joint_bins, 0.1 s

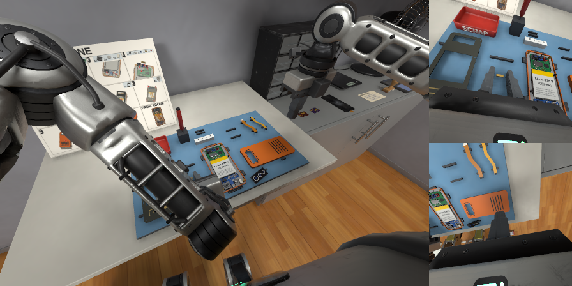R joints 78 67 -64 108 90 -106 30, 408 -329 140, 0 0 -100, 16 -99 0, 0. L joints 101 -15 -127 122 49 -99 -26, 347 -10 26, 81 11 -58, 14 -99 0, 25. Torso joints 388. Base. Head -15 47. Camera 117 -20 410, 65 -17 -74, -26 -97 0

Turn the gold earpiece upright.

128 128 128 128 128 128 128 0 127 128 128 128 127 128 128 58 128 128 128 128 128 128
